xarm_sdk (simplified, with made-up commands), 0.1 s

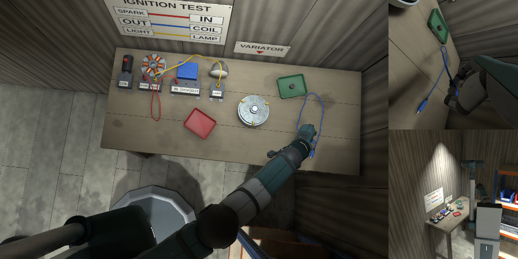R 771 261 102, 47 -28 -84, 56 82 4, 1, tips 17 36 106, 18 60 107, 6 44 64. Base. Camera 330 216 1222, 4 17 -98, 97 -25 -1
arm.set_servo_cartesian([770.6, 260.6, 101.6, 177.2, 32.7, 144.1])
arm.set_gripper_position(9)
arm.move_thumb(17.5, 36.2, 106.1)
arm.move_index(18.1, 60.0, 107.4)
arm.move_middle(6.3, 44.5, 64.3)
base.move(0.0, 0.0, 0.0)

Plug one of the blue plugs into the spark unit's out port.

arm.set_servo_cartesian([762.3, 262.5, 157.4, 172.6, 28.3, 136.9])
arm.set_gripper_position(0)
arm.move_thumb(18.6, 47.6, 100.0)
arm.move_index(20.1, 49.3, 101.7)
arm.move_middle(6.3, 44.7, 63.6)
